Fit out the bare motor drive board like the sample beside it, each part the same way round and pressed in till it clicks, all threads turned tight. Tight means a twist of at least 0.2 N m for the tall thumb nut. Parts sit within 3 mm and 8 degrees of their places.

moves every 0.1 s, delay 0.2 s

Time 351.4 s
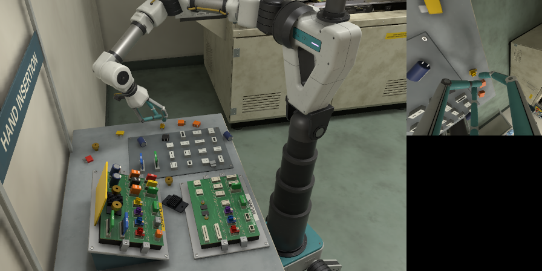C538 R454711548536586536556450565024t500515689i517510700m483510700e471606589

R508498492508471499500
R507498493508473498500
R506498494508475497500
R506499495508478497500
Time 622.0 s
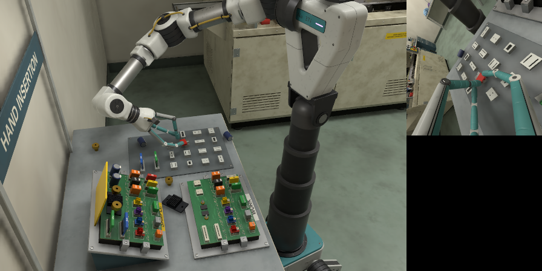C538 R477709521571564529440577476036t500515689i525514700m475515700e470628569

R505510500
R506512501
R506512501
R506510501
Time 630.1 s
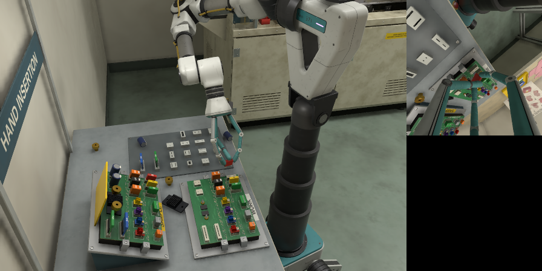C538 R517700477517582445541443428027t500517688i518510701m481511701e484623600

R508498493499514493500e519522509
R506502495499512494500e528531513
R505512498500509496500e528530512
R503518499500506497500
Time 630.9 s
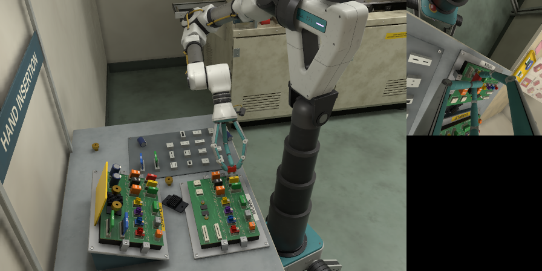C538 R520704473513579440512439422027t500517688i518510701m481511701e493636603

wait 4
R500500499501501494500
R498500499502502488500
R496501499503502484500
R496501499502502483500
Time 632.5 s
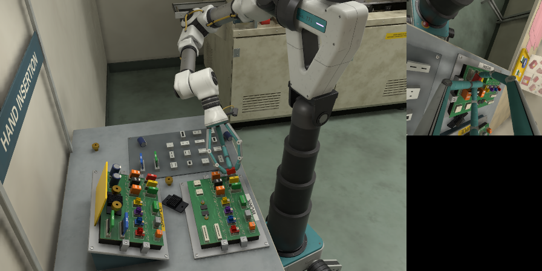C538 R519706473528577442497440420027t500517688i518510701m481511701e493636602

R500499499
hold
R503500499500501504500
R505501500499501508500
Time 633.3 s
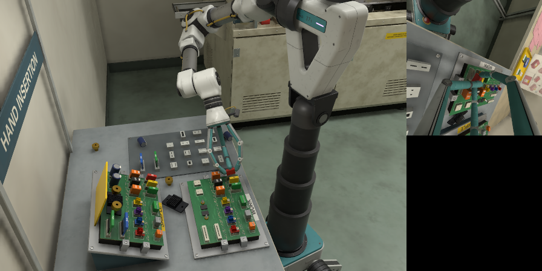C538 R519707473523578441500440420027t500517688i518511701m481512701e494636603

R505503500499500509500e518513508
R503503499500500504500e516512507
Re509505505
hold
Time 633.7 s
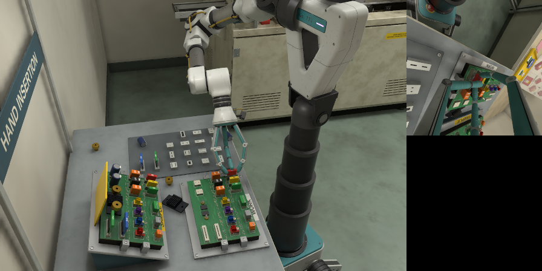C538 R520707473512578439509438422029t500517688i518512701m481513701e497639604

R501502500501500499500
hold
hold
hold
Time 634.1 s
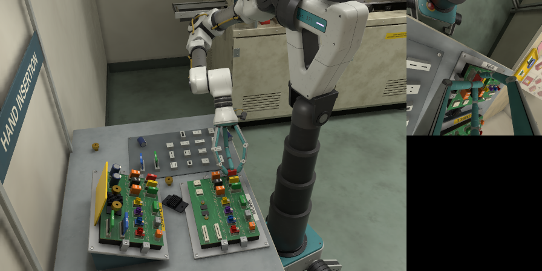C538 R520708473511578439510438422029t500518688i518512701m481514701e499641605

Rt500498501i506503500m494504500
hold
Rt500497501i505503499m494503500
Rt500495502i505503500
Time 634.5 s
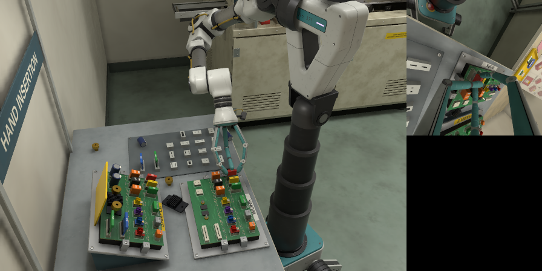C538 R520708473512578439509438422031t500518688i519513701m480514701e499641605

Rt500493504i501501500m500499500
Rt500492505m502499500
hold
hold
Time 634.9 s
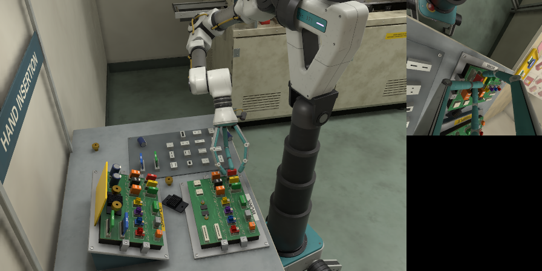C538 R520708473512578439509438422040t500518687i525516700m475517701e499641605

hold
R501504500t500492505
R501506500e507504504
R501508500e509506505
R501509500t500490506e510507504
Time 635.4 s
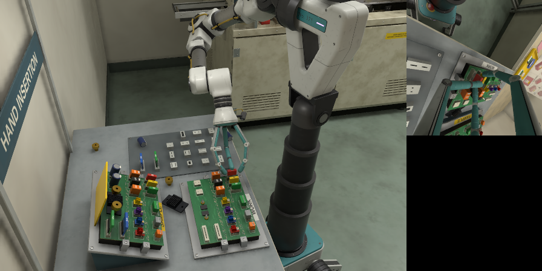C538 R520708473512578439509438422037t500517688i524516700m477516701e499641605

Rt500487507
R501507500t500483509
Rt500479511
Rt500476512
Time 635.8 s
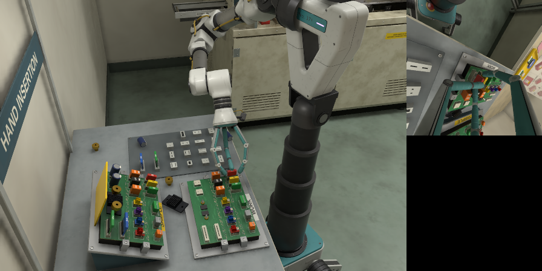C538 R520709473512578439509438422040t500521686i524516700m477516701e502643605

Rt500476512
Rt500476511
Rt500476511
R501508500
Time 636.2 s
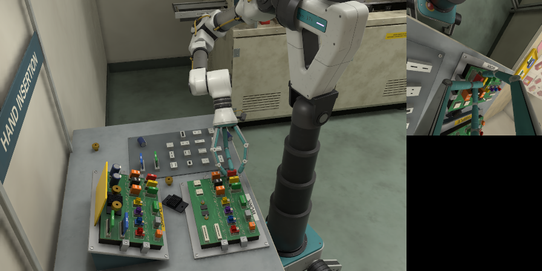C538 R520709474512578438509437423038t500518688i524516700m477516701e502643606

R501510500t500478510e506504502
R501512500e508506502
R501513500t500479510e510508503
R501513500t500479511e509507502
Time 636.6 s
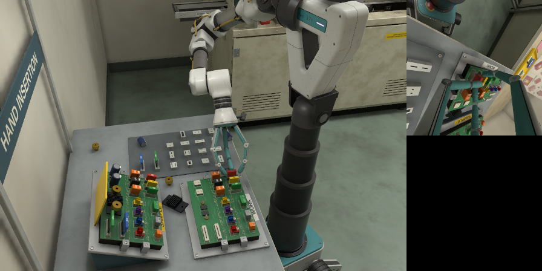C538 R520709474512578438509437423037t500517688i524516700m477516701e502643606

R501512500t500479511
hold
Rt500477512
Rt500476512
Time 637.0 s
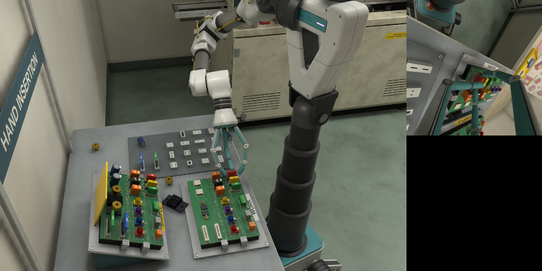C538 R520710474512577438509437423039t500520686i524516700m477516701e505645606

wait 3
Rt500476512
hold
hold
R501510500
Rt500476512
R501511501
hold
Rt500476512
hold
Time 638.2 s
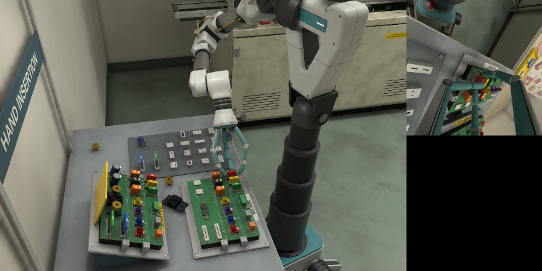C538 R520710474512577438509437423040t500521685i524516700m477516701e505645606

Rt500476512
hold
hold
Rt500476512
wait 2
Ri493494499m506494499
Rt500476512
hold
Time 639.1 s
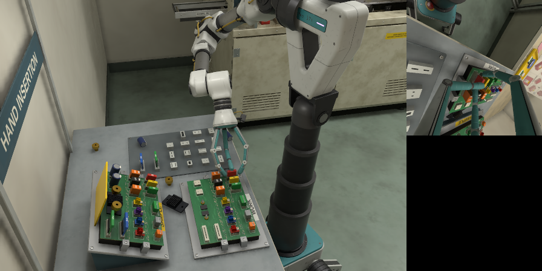C538 R520710474512577438509437423040t500522684i524516700m477516701e505645607

Rt500477512i497498500m506495498
Ri495497499m508493497
Ri494496499m511491496
Ri492495498m513490495
Ri491495498m515491494
Ri490495497m517491494
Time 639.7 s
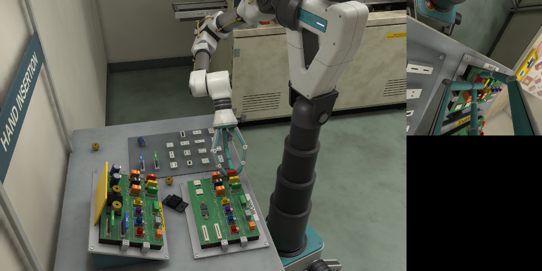C538 R520710474512577438509437423031t500521684i519510700m480510700e505645607

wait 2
R501511501
R501513501
R501514501
R501512500
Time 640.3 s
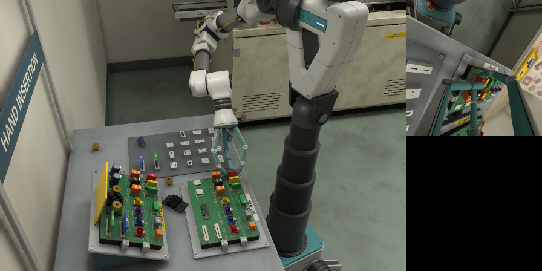C538 R520710474512577438509437423029t500521684i518509700m481509700e505645607

R501512501
hold
hold
hold
hold
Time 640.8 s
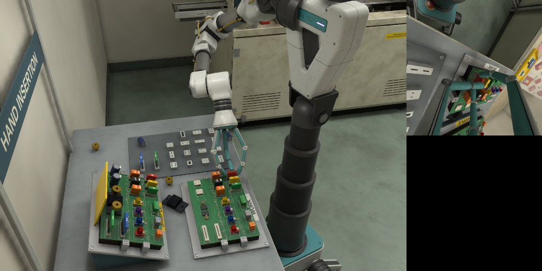C538 R520711474511577437510436423028t500520684i518509700m481508699e505646607

hold
Rt500494507i510506500m490506500
Rt500495507i514508500m486508500
Ri515508499m485508499
Rt500485511i504502500m482506500
Rt500477513i495497500m482501501
Ri493496501m482497503
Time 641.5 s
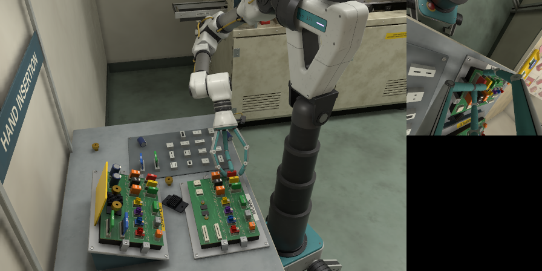C538 R520712475512578438509437423047t500527682i531516700m477515698e506646607

Rt500476513i495497500m487492503
Rt500476513m492489503
Rt500476513m495488503
Rt500476512i499499500m498489503
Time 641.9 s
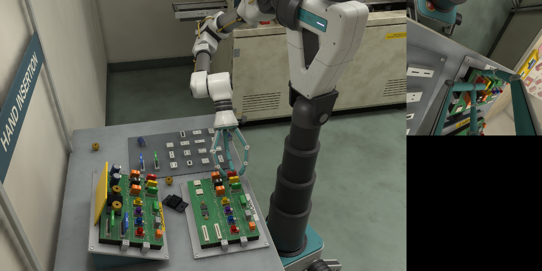C538 R521712474512577438510437423044t500525684i526513700m472513699e506646607

Rt500476512m501493501
Rm502499499
Rt500476512m504508497
Rm502509498
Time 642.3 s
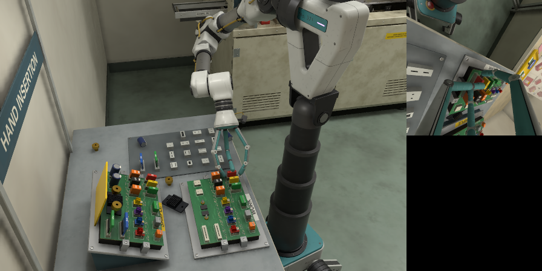C538 R521711474511577438510437423040t500524684i524512700m472502702e506646607

R498506499m500508498
R498498499
R497486501m500501500
R496471505503500500500t500476512
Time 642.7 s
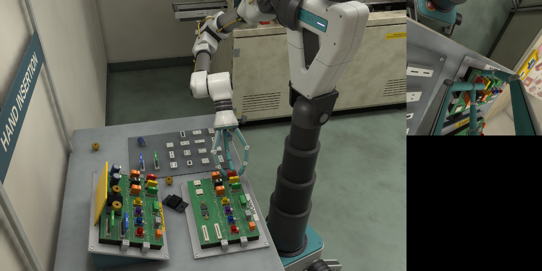C538 R521712474512577438510437423039t500523684i524512700m476511699e506646607

R488466502506496504500t500478510m500499501
R476471491511490511500t500493504e470501470
R463480478517485517500t500513495i500501500m500501500e457513444
R455491470521481520500t500518492i501502500
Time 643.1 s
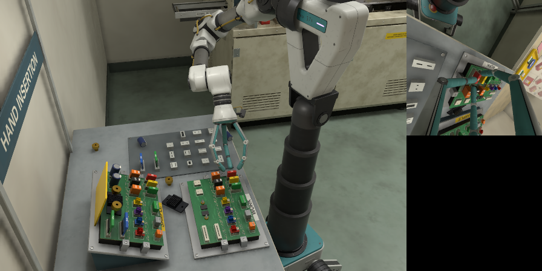C538 R519706475511579440510439422025t500501696i524512700m475512699e503644607

R453496467523479520500t500514493m500502500
R453498467524478519500t500507496
R453499467525478517500
R453500467526477516500
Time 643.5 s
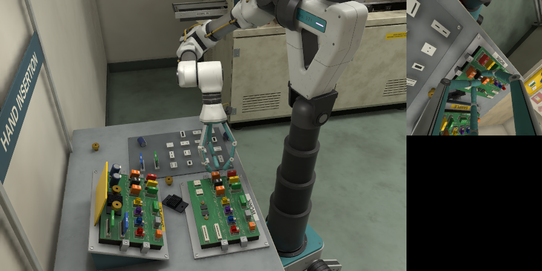C538 R505702469504591458536459416034t500514690i525514700m475513700e490649585

R453501467526477514500
R454501467527476513500
R456502469526478511500
R460505472524479509500e484471432
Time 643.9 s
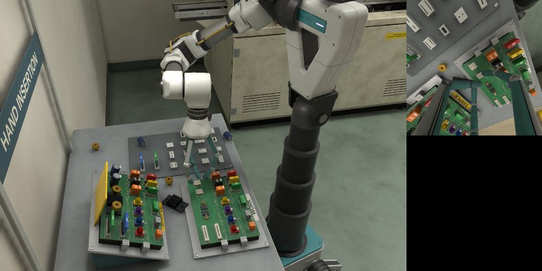C538 R489703460495599484562491422036t500517688i525514700m475514700e478647557

R469511479518484506500e488472449
R480520488511490504500e493481471
R490522495e498492488
R497516500
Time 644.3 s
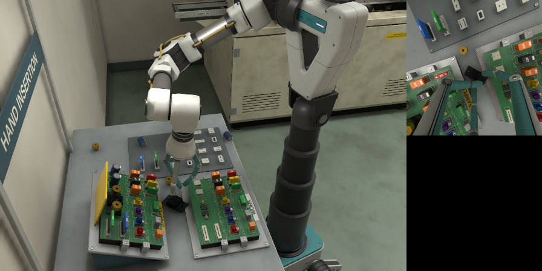C538 R476704453486599506577515437036t500517688i525514700m475514700e472638534

hold
hold
hold
hold
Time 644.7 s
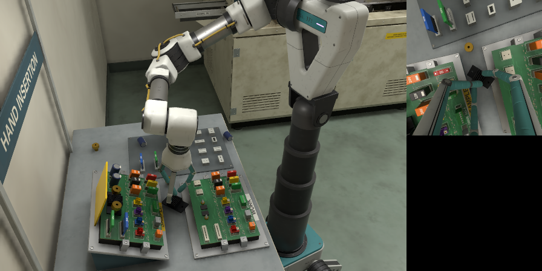C538 R472710451483598512580521443036t500517688i525514700m475514700e472636531

Rt500509494i506504500m494504500
hold
hold
hold
hold
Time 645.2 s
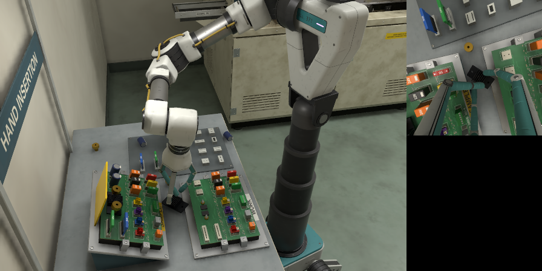C538 R472710451483598512580521443048t500524684i529517700m471517700e472636531

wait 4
R501504499502500499500
R501508499504501499500
R501512499505501499500
R501513499505501499500
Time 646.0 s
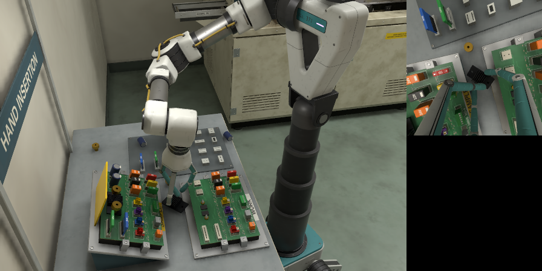C538 R472711451483598513580521443052t500526682i531518700m470518700e472636530

R501512500504501499500
R501509500
R501506500
hold
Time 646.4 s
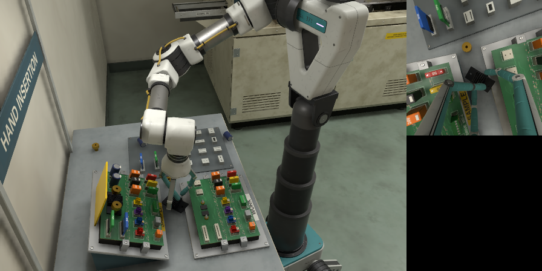C538 R472715451485597518579523444052t500526682i531518700m470518700e473637527

hold
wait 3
Ri493496500m507496500
hold
Ri493496500m507496500
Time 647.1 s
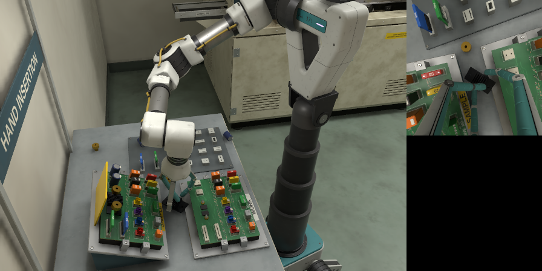C538 R472716452485597518579523444052t500526682i531518700m470518700e474638526

Ri495497500m505497500
Ri491496499m508496499
Ri490496498m509496498
Ri489497497m511497498
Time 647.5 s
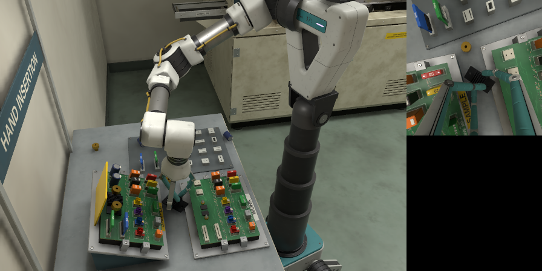C538 R472716452485597518579523444042t500526682i525513700m475513700e474638526

Ri488498497m512498497
Ri487500497m513500497
Ri487501497m514501497
hold
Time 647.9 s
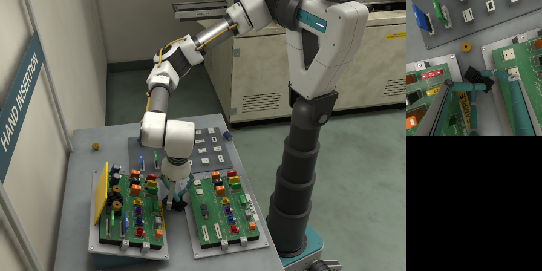C538 R472717452485597518579523444040t500526682i524512700m475512700e474638527

hold
R502495500
R502491500
R501487500
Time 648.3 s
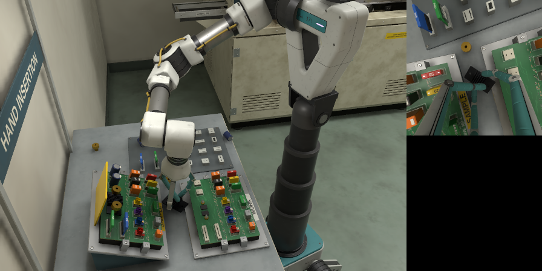C538 R472717452485597518579523443041t500526682i524514700m476514700e474638527

R501487500
R501490499
hold
hold
